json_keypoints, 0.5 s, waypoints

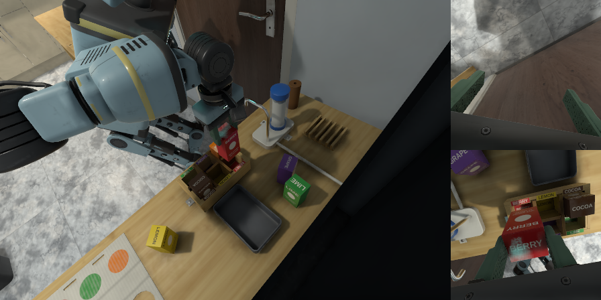R 360 -405 989, -1 -2 -100, -74 -67 2, 49. L 319 252 631, 0 0 -100, 0 100 0, 110. Base. Camera 412 -752 1399, -11 58 -81, 99 -3 -15
{"right": {"points": [361.1, -402.4, 1108.6, 386.0, -381.2, 988.1, 334.9, -428.0, 989.2]}, "left": {"points": [319.0, 252.1, 751.2, 318.7, 317.4, 631.3, 318.9, 187.4, 631.1]}, "base": [0.0, 0.0, 0.000]}

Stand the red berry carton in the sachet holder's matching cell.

{"right": {"points": [364.3, -395.3, 1107.8, 389.0, -373.9, 987.5, 339.0, -419.1, 988.1]}, "left": {"points": [318.8, 252.1, 751.3, 318.6, 317.2, 631.3, 318.7, 187.2, 631.2]}, "base": [-0.1, 0.0, 0.000]}
